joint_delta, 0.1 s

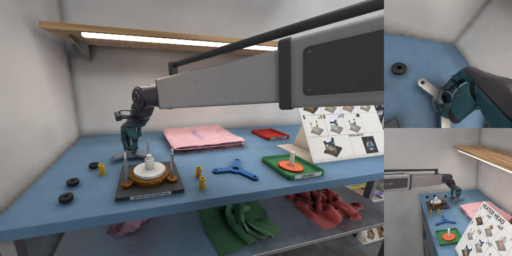R joints -38 81 270 -4 -44 7, 722 526 33, 0 0 -100, 84 54 0, 32, tips 15 22 122, 24 68 123, 6 70 123, -8 28 65, -17 31 56. Torso joints 715. Base. Camera 68 422 291, 95 -18 -26, -18 -98 2

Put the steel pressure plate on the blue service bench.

R500498500500501503485t501518495i498490497m500490497r500500499l501499501 B500500500
